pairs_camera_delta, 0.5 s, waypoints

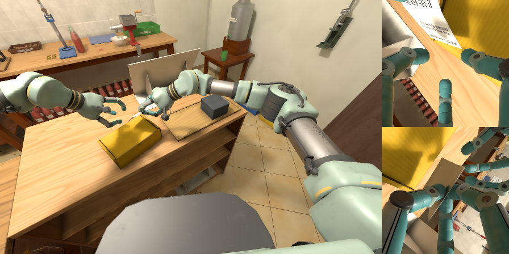R -196 -70 588, -84 35 42, -52 -74 -42, 0, tips 0 -8 146, 6 5 146, -6 4 146. L -298 -53 587, 37 17 91, 21 94 -27, 44, tips 0 30 147, 26 -15 147, -26 -15 147. Base. Camera 1415, 0 -68 -73

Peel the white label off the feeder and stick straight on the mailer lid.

R: position x=+0 y=+0 z=+1 rotation rx=+0.0 ry=+0.0 rz=+0.0 grip=+1 thumb thumb_x=+0 thumb_y=+6 thumb_z=-4 index index_x=-7 index_y=-6 index_z=-5 middle middle_x=+7 middle_y=-5 middle_z=-5 | L: position x=+0 y=+0 z=+0 rotation rx=+0.0 ry=-0.1 rz=+0.1 grip=+1 thumb thumb_x=+0 thumb_y=+1 thumb_z=+0 index index_x=+0 index_y=+0 index_z=+0 middle middle_x=+0 middle_y=+0 middle_z=+0 | base forward=-39 left=+124 turn_left=-9.1
